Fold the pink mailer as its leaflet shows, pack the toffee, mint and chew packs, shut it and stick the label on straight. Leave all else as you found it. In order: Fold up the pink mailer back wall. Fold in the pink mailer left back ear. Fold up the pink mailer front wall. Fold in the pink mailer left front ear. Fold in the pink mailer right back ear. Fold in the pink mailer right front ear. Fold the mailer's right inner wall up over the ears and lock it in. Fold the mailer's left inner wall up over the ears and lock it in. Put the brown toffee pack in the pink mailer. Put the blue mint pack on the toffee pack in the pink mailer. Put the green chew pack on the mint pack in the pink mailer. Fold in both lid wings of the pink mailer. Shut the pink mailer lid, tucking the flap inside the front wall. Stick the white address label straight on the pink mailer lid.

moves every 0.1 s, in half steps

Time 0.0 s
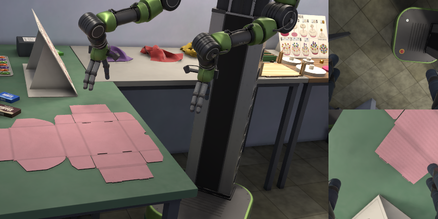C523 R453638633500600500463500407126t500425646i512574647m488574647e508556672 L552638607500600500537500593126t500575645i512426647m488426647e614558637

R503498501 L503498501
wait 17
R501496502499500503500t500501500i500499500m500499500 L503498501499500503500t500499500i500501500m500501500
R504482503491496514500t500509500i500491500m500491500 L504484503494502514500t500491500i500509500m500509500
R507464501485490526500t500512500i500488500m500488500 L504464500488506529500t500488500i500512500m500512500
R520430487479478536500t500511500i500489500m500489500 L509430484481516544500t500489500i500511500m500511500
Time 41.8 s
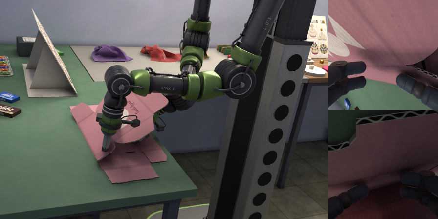C523 R487661565438563453548483414040t500472625i512530628m488530630e544595656 L474651546490576564494564423038t500525625i512469630m488470631e564592545

L516518509509494491500t500511507
L505500504521486484500t500513507
L486484494537478471500t500514508
L465470482552472461500t500514507
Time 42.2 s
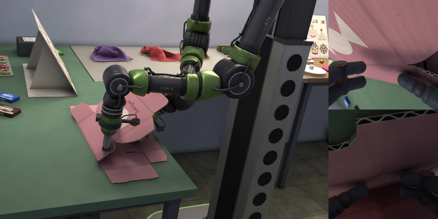C523 R487661565438563453548483414040t500472625i512530628m488530630e544595656 L474650546491574567498567426041t500528627i512469630m488470631e560592544

L457468475557478463500t500513506
L457472471555490471500
L464478471551502482500
L467482472549506485500t500502500
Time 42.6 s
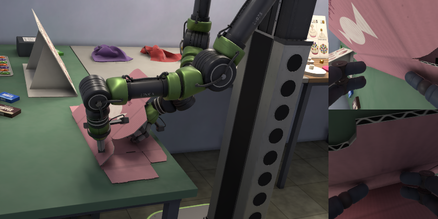C523 R487661565438563453548483414040t500472625i512529628m488530630e544595656 L468644543498549587520586452053t500539634i512469630m488470631e543584534

L470484473545506487500t500499499
L461484469530488479500t500498498
L449486464511470469500t500496498
L446494468496460468500t500496498
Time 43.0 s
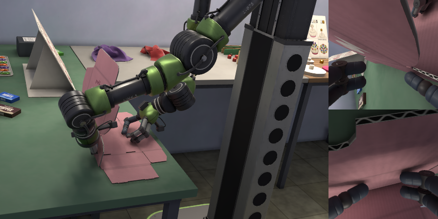C523 R487661565438563453548483414040t500472625i512529628m488530630e544595657 L461641538498531595531591471051t500537632i512469630m488470631e526569523

L448502471493458474500t500495498
L451512458495444478500t500496498
L451516442498430476500t500499500
L463514447499440480500t500498499
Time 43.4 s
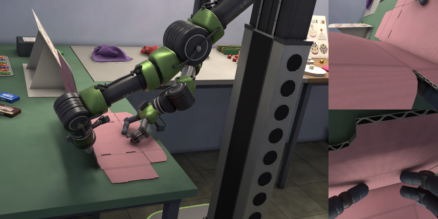C523 R487661565438563453548483414040t500472625i512530628m488530630e544595656 L452642532474535590552584482046t500533630i512469630m488470631e523564518

L479508466t500499500
hold
hold
hold
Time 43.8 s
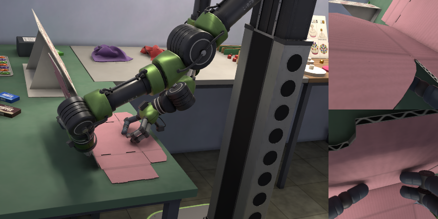C523 R487661565438563453548483414040t500472625i512529628m488530630e544595656 L449643527463537585558581490045t500532630i512469630m488470631e525566518

hold
L502510470504480495500
L504518439508460494500
L505522416510444493500
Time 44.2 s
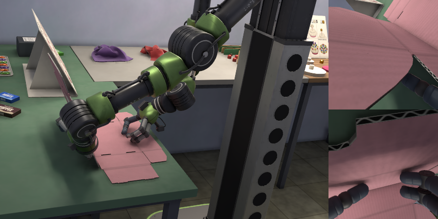C523 R487661565438563453548483414040t500472625i512530628m488530630e544595656 L449644523456537582560580497045t500532630i512469630m488470631e527567516

L507522412507444496500
L517514425494472514500
L528506442480504535500
L535500454467530552500
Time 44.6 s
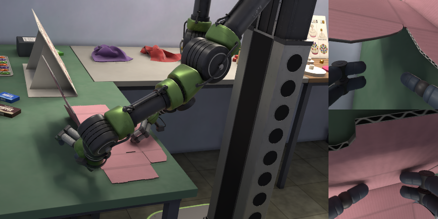C523 R487661565438563453548483414040t500472625i512529628m488530630e544595656 L451647510439534571555583507045t500532630i512469630m488470631e537574515

L537498464460540557500
L541498483459542558500
L545500503457540559500
L546500518457538559500
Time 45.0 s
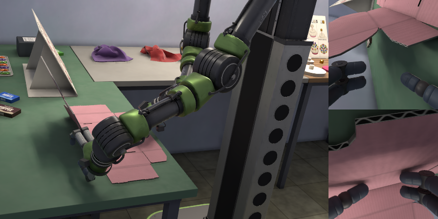C523 R487661565438563453548483414040t500472625i512529628m488530630e544595657 L458646507445532577522595477045t500532630i512469630m488470631e546581519

L545502528456538558500
L535514540454544559500
L525528555452550559500
L518540563448554560500
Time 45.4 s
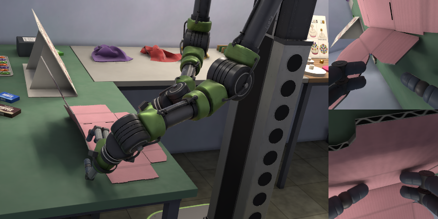C523 R487661565438563453548483414040t500472625i512529628m488530630e544595656 L465648513454535581482586452045t500532630i512469630m488470631e557588528

L513542563449552557500
L508532545464538542500
hold
L502508508
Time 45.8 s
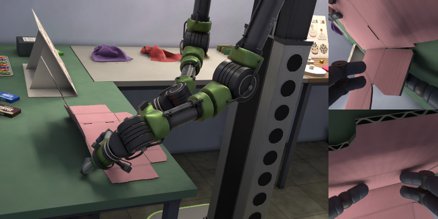C523 R487661565438563453548483414040t500472625i512529628m488530630e544595656 L467653521464543582449565443045t500532630i512469630m488470631e562591534

hold
hold
hold
L513488507501494488500
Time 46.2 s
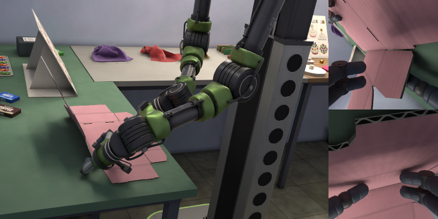C523 R487661565438563453548483414040t500472625i512529628m488530630e544595656 L467653522464544582448564443045t500532630i512469630m488470631e562591534

L526474515502488474500
L537464528505478463500
L537462539507472458500
L531468554507466458500
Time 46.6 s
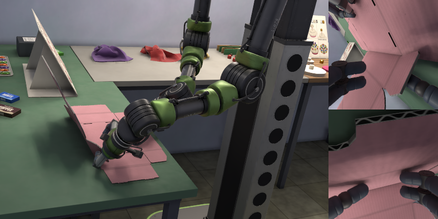C523 R487661565438563453548483414040t500472625i512529628m488530630e544595656 L472649526463548580465572440046t500533630i512469630m488470631e569593539

L521476561507464458500t500499499
L507488569506466460500t500498499
L496498573506468465500
L482508573504470469500
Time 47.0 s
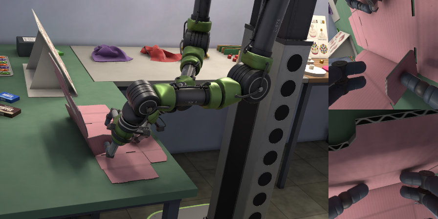C523 R487661565438563453548483414040t500472625i512529628m488530630e544595656 L474646538459555573498579439045t500532629i512469630m488470631e574594545

L472516570504472473500t500498500
L458522561501474477500
L449528552500476479500t500499500
L444530539498480483500
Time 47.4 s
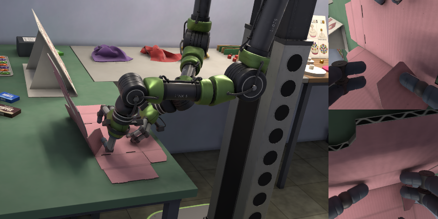C523 R487661565438563453548483414040t500472625i512529628m488530630e544595656 L469649547457560567516578440044t500530629i512469630m488470631e572594546

L443528526496484484500
L448524514495488487500t500501500
L459518504
L492504498500500496500
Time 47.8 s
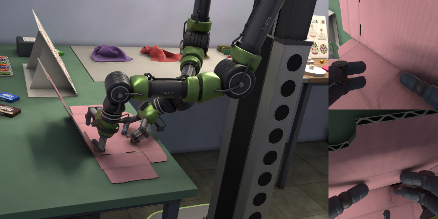C523 R487661565438563453548483414040t500472625i512529628m488530630e544595656 L460653551457565562527575440044t500531629i512469630m488470631e563592545

L527486490501506502500
L557474476504510507500t500501501
L569468456506512508500
L562468426506510506500
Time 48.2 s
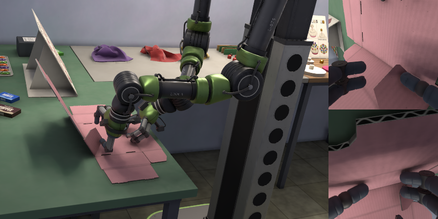C523 R487661565438563453548483414040t500472625i512530628m488530630e544595656 L469649546458563566522577440045t500532630i512469630m488470631e569594546

L545470406
L525480423
L510490456
L502498483
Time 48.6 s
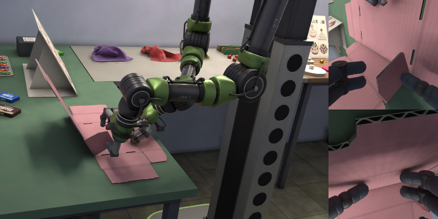C523 R486661565438563453548483414040t500472625i512530628m488530630e544595656 L473645535459561567520578441045t500532630i512469630m488470631e571594544

hold
hold
hold
hold
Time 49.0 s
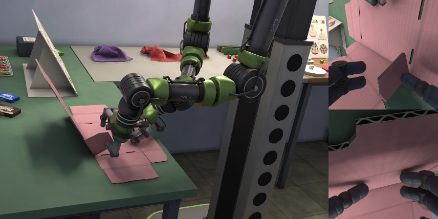C523 R487661565438563453548483414040t500472625i512530628m488530630e544595656 L473645535459562567520578441045t500532630i512469630m488470631e571594544

R495498498499494498500 L528502480500490500500
R491476500499488494500 L563502464501478497500
R475450500496484475500 L601502460503450496500
R458428502494480451500t500497502m500501500 L624498472503426494500
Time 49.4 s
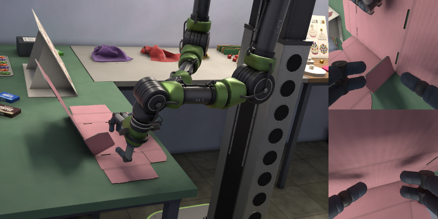C523 R484657565447568449552479417043t500469629i512530630m488530630e544595659 L483646529449562560531578446045t500532630i512469630m488470631e579595547

R444428501492478430500 L635494507505408493500
R432442500491476416500 L634490539504402491500
R423468496489474408500 L627492564506398490500
R421490492489474408500 L616492576506400490500
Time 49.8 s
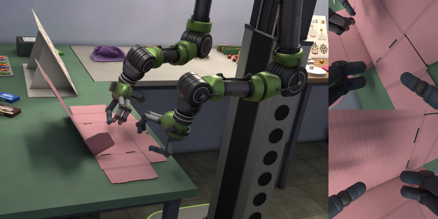C523 R474650565490581442545451425045t500468629i512530630m488530630e543595653 L505645534428564526559577474045t500532630i512469630m488470631e607592563

R435502494491478423500 L590498579505410493500
R452506494492484443500 L565504579503420494500
R467510497495488457500 L544512578504428495500
R479524500498494471500 L524518578504432495500
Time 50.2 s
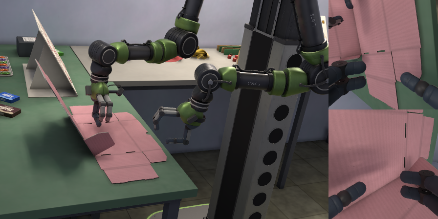C523 R466651564523576439532435432045t500468629i512530630m488530630e528593640 L515646547426567492567574505045t500532630i512469630m488470631e630584554

R489538501499496485500 L502524576504438495500
R496544502 L490522566503448496500
R499538503 L489518551503460496500
R502524504 L493510533
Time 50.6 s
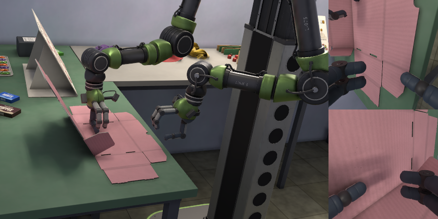C523 R465657564527574439530433432043t500470629i512530630m488530630e523592638 L514649556433569473564572525045t500532630i512469630m488470631e621587537

L498506517502488499500
hold
Rt500496502
hold
Rt500495502
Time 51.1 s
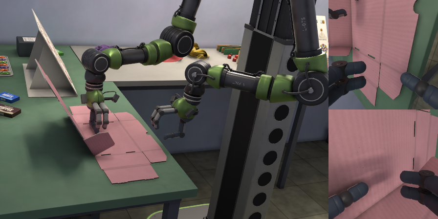C523 R465658564527574439530433432042t500472628i512530630m488530630e523592638 L514650558434569471563572528045t500532630i512469630m488470631e619588536

Rt500494503
Rt500493503
L503496501
Rt500492503
Rt500492503
Rt500491504 L503500501
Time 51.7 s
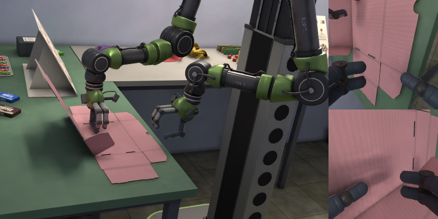C523 R465658564526575439530433432042t500471628i512530630m488530630e523592638 L514649558434569471563572528045t500532630i512469630m488470631e619588536

hold
Rt500491504 L501500502
Rt500490503
Rt500490503 B497501500
B487504500
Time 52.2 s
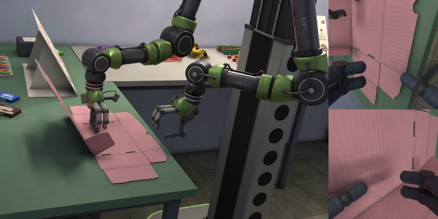C523 R465657564526575439530434432043t500470629i512530630m488530630e524592638 L514650558434569471563572528045t500532630i512469630m488470631e619588536

B475507500
Rt500489504 B471508500
B479506500
Rt500489504
